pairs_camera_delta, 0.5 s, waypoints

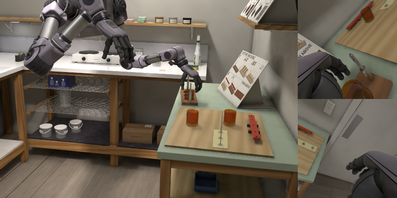R -115 -151 1249, -2 96 28, 87 16 -47, 96, tips 15 -12 123, 26 105 124, 5 106 125, -16 106 122, -40 102 103. L 235 -58 1958, -2 96 28, -83 -17 53, 75, tips 15 -2 124, 25 -92 126, 5 -92 125, -15 -92 122, -37 -91 108. Base. Camera 571, 2 -96 -28

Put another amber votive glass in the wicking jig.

R: position x=+0 y=+0 z=+0 | L: position x=+2 y=-82 z=-24 rotation rx=+0.4 ry=-9.1 rz=-2.6 grip=+1 thumb thumb_x=+0 thumb_y=+0 thumb_z=+0 index index_x=+0 index_y=+0 index_z=+0 middle middle_x=+0 middle_y=-1 middle_z=+0 ring ring_x=+0 ring_y=+0 ring_z=+0 little little_x=+0 little_y=+0 little_z=+0
